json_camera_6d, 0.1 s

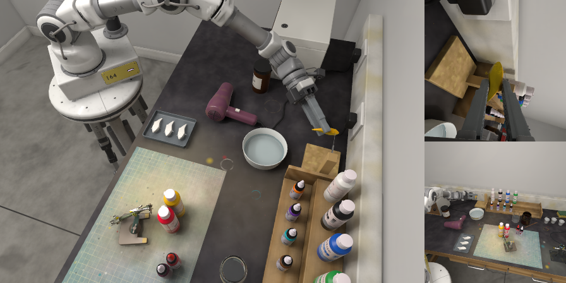R 299 -32 734, 40 90 -18, 10 -24 -96, 20. Camera 735, -4 -53 -84
{"arm": {"position": [0.299, -0.032, 0.734], "rotation": [0.909, -0.372, 0.187, 0.098, -0.244, -0.965], "gripper": 0.020}}

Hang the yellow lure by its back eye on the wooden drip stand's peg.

{"arm": {"position": [0.299, -0.032, 0.733], "rotation": [0.909, -0.373, 0.186, 0.098, -0.244, -0.965], "gripper": 0.000}}
